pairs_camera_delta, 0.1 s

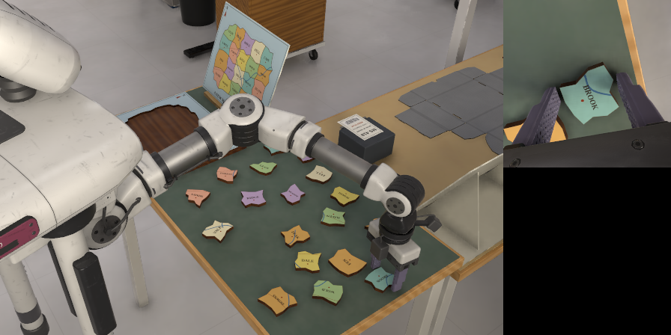R 289 230 1244, 0 78 62, 46 55 -69, 61. Base. Camera 973, -1 -78 -62

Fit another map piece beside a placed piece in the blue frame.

position x=+1 y=+0 z=+0 grip=-18 | base forward=+0 left=+0 turn_left=+0.0
